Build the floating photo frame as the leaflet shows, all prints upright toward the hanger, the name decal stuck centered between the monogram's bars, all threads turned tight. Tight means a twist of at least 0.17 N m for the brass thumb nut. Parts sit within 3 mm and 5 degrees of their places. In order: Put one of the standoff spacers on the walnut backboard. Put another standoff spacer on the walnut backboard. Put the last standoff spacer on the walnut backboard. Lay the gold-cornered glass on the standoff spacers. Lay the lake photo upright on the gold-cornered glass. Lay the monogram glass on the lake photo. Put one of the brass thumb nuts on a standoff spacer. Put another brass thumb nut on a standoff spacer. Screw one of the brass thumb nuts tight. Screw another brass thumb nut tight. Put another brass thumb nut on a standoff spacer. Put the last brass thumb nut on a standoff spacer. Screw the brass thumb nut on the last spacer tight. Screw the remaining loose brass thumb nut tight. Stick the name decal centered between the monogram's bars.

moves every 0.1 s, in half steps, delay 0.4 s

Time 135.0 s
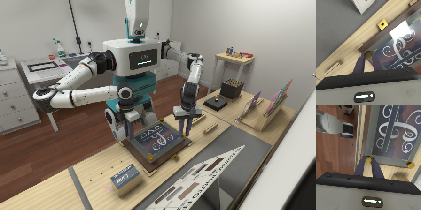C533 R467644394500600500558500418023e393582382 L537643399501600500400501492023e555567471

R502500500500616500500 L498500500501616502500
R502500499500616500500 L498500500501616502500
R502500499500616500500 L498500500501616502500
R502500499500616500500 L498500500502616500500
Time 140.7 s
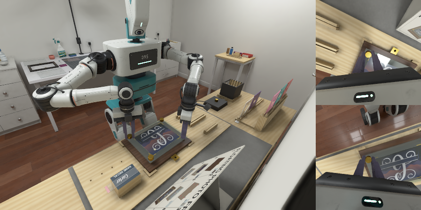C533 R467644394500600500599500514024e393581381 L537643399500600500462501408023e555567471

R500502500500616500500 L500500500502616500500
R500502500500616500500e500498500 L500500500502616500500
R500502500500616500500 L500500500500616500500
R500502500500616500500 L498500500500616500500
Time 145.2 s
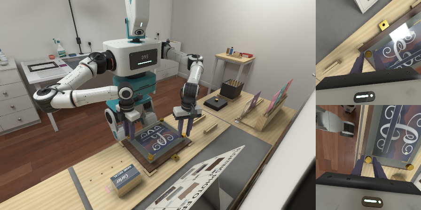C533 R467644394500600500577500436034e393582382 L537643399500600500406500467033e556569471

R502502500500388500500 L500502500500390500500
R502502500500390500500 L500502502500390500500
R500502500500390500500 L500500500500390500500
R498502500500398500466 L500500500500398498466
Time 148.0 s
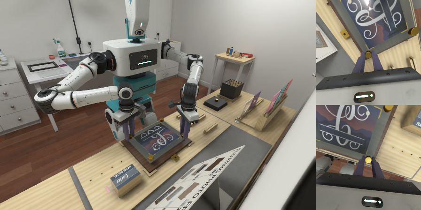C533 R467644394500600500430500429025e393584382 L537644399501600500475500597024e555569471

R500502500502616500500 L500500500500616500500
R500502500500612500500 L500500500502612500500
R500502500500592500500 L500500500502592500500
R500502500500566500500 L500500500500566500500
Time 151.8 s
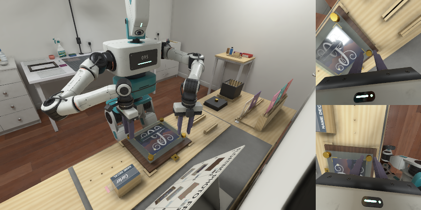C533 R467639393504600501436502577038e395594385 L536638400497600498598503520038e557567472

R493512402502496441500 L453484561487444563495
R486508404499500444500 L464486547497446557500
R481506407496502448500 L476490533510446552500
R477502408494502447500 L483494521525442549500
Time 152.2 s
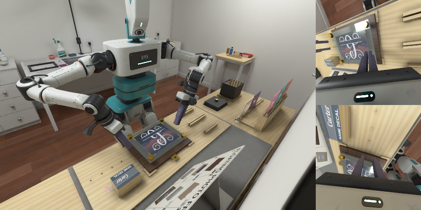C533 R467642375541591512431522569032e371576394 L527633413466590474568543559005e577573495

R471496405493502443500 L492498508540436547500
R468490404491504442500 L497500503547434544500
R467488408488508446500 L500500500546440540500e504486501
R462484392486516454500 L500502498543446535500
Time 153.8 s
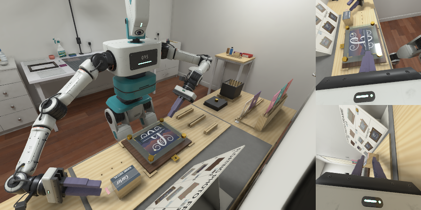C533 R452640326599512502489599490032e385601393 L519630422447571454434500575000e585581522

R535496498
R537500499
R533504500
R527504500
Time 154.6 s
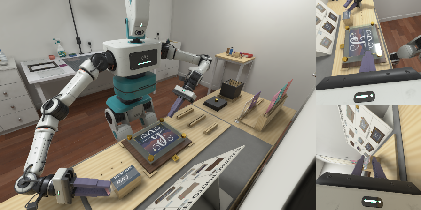C533 R461639325599512502489599490032e387602393 L519630422447571454434500576000e585581522

hold
hold
hold
hold
hold
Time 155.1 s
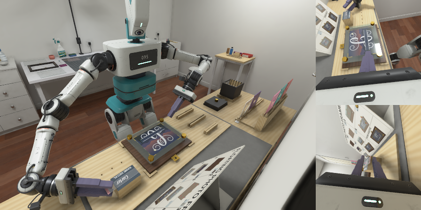C533 R463640325599512502489599490032e387603393 L519630422447571454434500576000e585581522

hold
hold
hold
hold
R503484505
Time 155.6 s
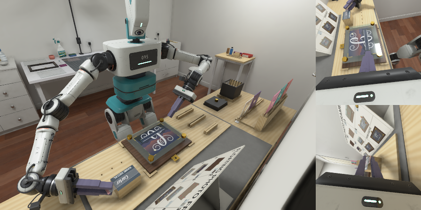C533 R463640325599512502489599490008e387603393 L519630422447571454434500576000e585581522

R505462514e457468508
R511438523
R513428530
R518436543500500502500
R523450557
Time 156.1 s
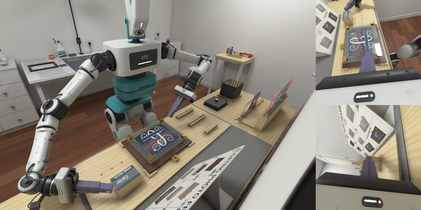C533 R463638325599512502489599490000e385602393 L519630422447571454434500576000e585581522

R531472577498498501500
R540490592495498503500
R544500599
R544502601497498503500e509408490 Le500500500
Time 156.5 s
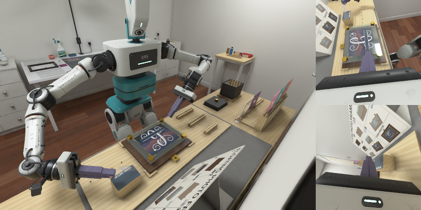C533 R466624332599513502488599490000e372589396 L519630422447571454434500576000e585581522

R542502599497500503500
R540498598497500503500
R540500600497500503500
R542500599495498503500
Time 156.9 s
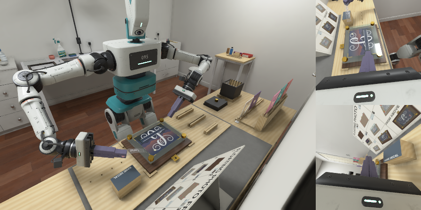C533 R474621351599515502486598487000e367569397 L519630422447571454435500576000e585581522

R542502599495498505500
R539504594
R533514578497500503500
R522526555
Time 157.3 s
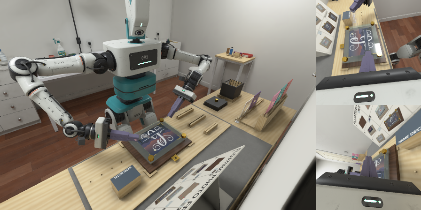C533 R483621373598518501483597485000e368558397 L519630422447571454434500576000e585581522

R508540527
R497552503500498500500
R491550494
R488542491500500502500
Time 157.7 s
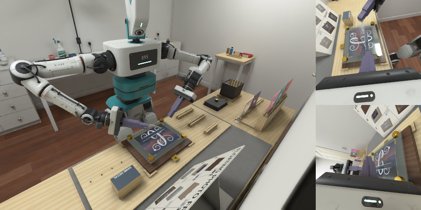C533 R492623393598521500480596482000e366563398 L519630422447571454434500576000e585581522

R490532491494500507500
R494524492488500514500
R497512495483500519500
R500504498483500521500
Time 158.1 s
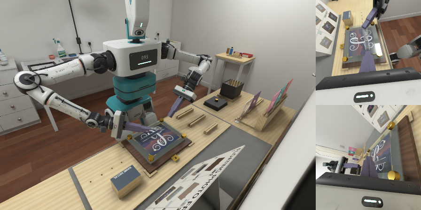C533 R492633395598521501480596482000e366573398 L519630422447571454434500576000e585581522

R500502500483500521500
R500502500486500515500
R500500500491500510500
R500500500494500507500
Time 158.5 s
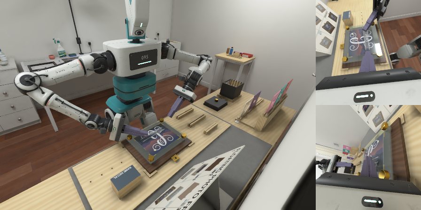C533 R490638394596529498471592474000e366573398 L519630422447571454434500576000e585581522

R500500502495500505500
R497500497495500505500
R497500495495500505500e508480492 Le500500502
R501500502495500505500e514478485 Le500498500
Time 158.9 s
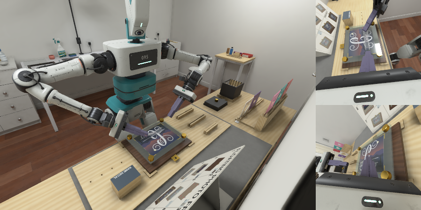C533 R490638394591540495461585466000e366569398 L519630422447571454434500576000e585581522

R504502507e514484483
Re511492490
R501500502500498502500
hold
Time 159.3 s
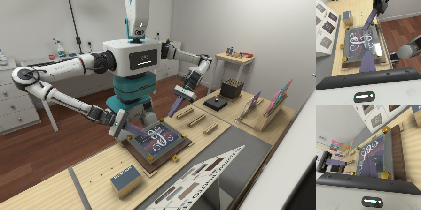C533 R490638393590543493458582462000e366568397 L519630422447571454434500576000e585581522

R500502500500500500500
hold
hold
R500500498494500507500
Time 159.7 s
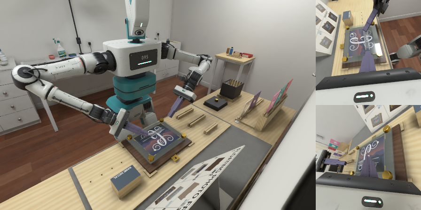C533 R490638394589545493456581461000e369565395 L519630422447571454434500576000e585581522

R502502499488500514500e574414450
R505504505488500518500e604400445
R505504505488500516500e602414459
R501502502492500508500
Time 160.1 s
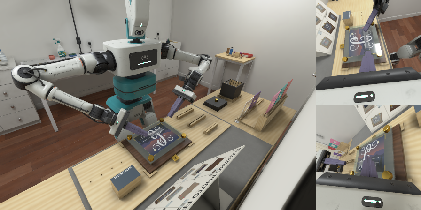C533 R490639394589545493456581461000e369565395 L519630422447571454434500576000e585581522

hold
hold
hold
R499498498506500493500e480512506
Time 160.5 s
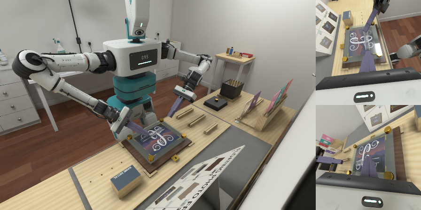C533 R491639395584554489448572454000e387547386 L519630422447571454434500576000e585581522

R497496497512500486500e462526511
R495496497512500484500e457534514
R495498497511500488500e464528514
R499500498502502499500
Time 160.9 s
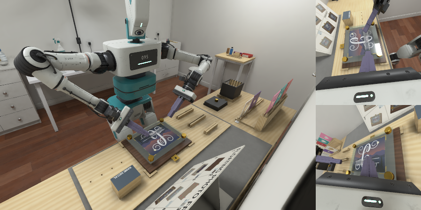C533 R491639395583554488447571453000e389546385 L519630422447571454434500576000e585581522

R501502502491500510500
R503504505486500515500e575442477
R503504503486500515500e585442479
hold
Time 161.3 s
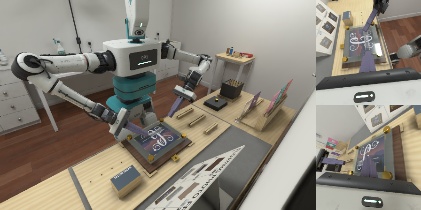C533 R490638394588546492455579460000e381552388 L519630422447571454434500576000e585581522

hold
hold
hold
L486506488
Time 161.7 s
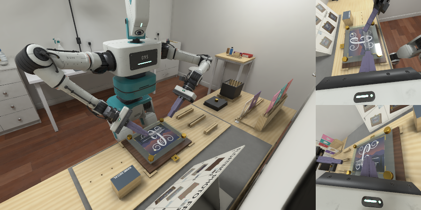C533 R491639395584553488448572454000e395542384 L519630422447571454434500576000e585581522

L471512475
L461518466
L456520461
L451522457
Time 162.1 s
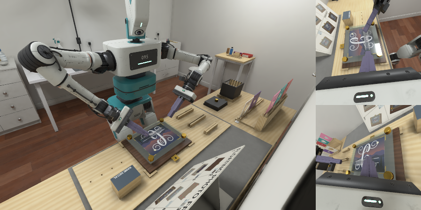C533 R491639395583554488447571453000e396541384 L519630422447571454434500576000e585581522

L451522455500498500500
L453520456
L455520458
L464520469
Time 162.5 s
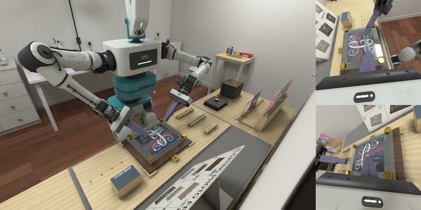C533 R491639395583554488447571453000e396541384 L511634415447571454435500576000e583583512

L478520480498498501500
L488518489
L493516494
L497512497
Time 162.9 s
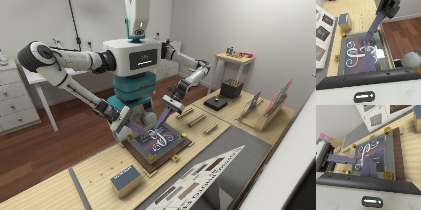C533 R491639395583554488447571453000e396541384 L500639406447571454434499575000e577586500

R500500500500500500513
hold
hold
hold
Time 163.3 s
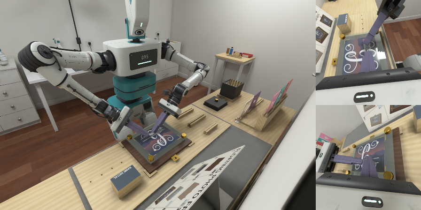C533 R491639395583554487447571453000e396541384 L497641403447570453434500575000e575588497

hold
hold
hold
hold
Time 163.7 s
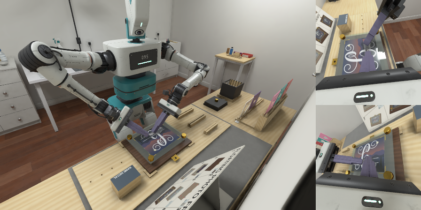C533 R491639395583554487447570453000e397541384 L497642403447570453434500575000e575589497

hold
hold
R501500496
hold
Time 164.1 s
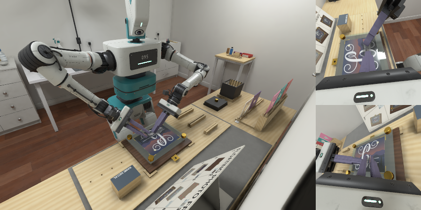C533 R491639395583554487447571453013e396541384 L497642403447570453434500575000e575589497

R500502498
hold
hold
R490496491e507480506
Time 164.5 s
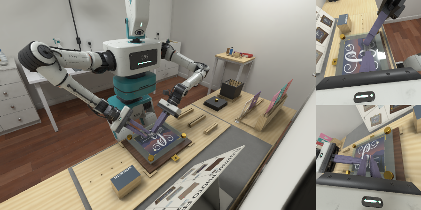C533 R491639395583554487447571453013e396541384 L497642403447570452434500575000e574589497

R481490483e503468513
R475484475e481470520
R472480471e462474528 L498510500
R468466461e449466541 L497498497
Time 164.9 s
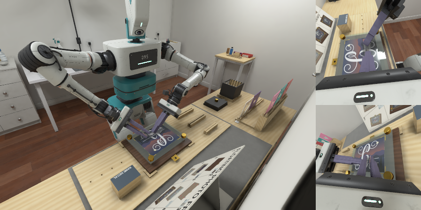C533 R491639394583554487447571453013e396541384 L497642403447570452434500575000e574589497

R463454450500500500505e437462555 L488488491
R455456440e455460551 L464484471
R448468434500500500514e495452536 L445492454
R443482429e527454517 L446504452
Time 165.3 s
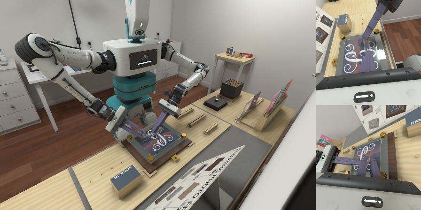C533 R486636390583554488447571453013e393535388 L497642403447570452434500575000e575589497

R442490426500500500509e534468504 L459512463
R439492428e530482497 L483514486
R441492430500500500504e522492493 L505516505
R454494444 L526510521
